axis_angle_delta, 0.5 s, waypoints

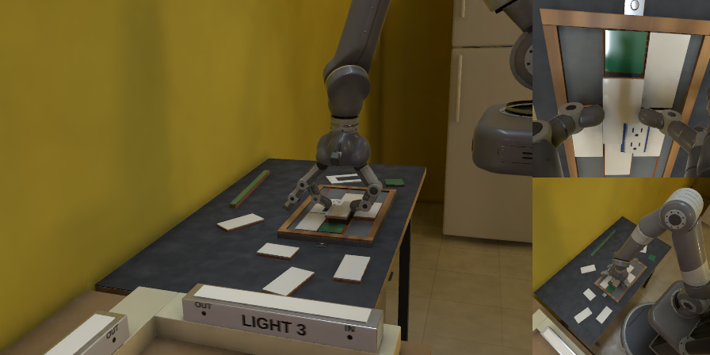R 435 81 39, 5 -1 -100, 99 10 5, 39, tips 0 -32 158, 30 111 168, 0 31 160, -30 110 168. Base. Camera 50 1175 462, 44 -85 -29, -89 -45 -5

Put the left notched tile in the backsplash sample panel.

position: 0.0 0.0 -1.1; rotation: 0.71 0.69 -0.11 0.7; gripper: 2.4; thumb: 0.0 0.2 -0.1; index: 0.0 0.0 0.0; middle: 0.0 -0.3 -0.1; ring: 0.0 0.0 0.0
base: 0.0 0.0 0.0
